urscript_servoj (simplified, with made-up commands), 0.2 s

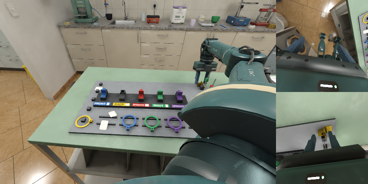R joints 72 81 -81 34 -85 95 -6, 268 -736 44, -16 14 -98, -66 -75 0, 42. L joints 125 52 -94 114 119 -103 65, 362 206 285, 0 0 -100, 0 -100 0, 110. Torso joints 367. Base. Head -43 40. Camera 91 -58 464, 56 -52 -64, -68 -73 0
right: servoj([1.2561, 1.4127, -1.4149, 0.5915, -1.4918, 1.6590, -0.1107])
right: rq_move(158)
left: servoj([2.1731, 0.9054, -1.6350, 1.9851, 2.0825, -1.7895, 1.1265])
left: rq_move(0)
set_torso([0.367])
set_base([0.000, 0.000, 0.0000])
set_head([-0.7516, 0.6986])

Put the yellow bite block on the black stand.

right: servoj([1.2374, 1.4087, -1.4179, 0.5860, -1.4769, 1.6441, -0.1138])
set_base([0.000, 0.000, -0.0004])
set_head([-0.7491, 0.6984])
